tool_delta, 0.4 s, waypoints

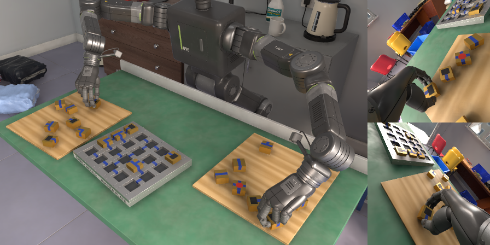R -348 672 1125, 0 100 0, -20 0 -98, 30, tips 15 25 124, 23 69 125, 6 69 125, -10 40 61, -21 39 55. L 229 673 560, 0 100 0, 94 0 34, 30, tips 15 -25 124, 24 -70 125, 5 -70 125, -10 -40 61, -21 -39 55. Base. Camera 704, 0 57 82, 100 0 0

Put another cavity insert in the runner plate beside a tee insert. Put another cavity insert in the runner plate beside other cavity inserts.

R500501487500500500485t502518495i499490497m500491497r500501496l500501497 L500499485500500500485t501480494i499512497m501510497r500499496l500500498 B500500500
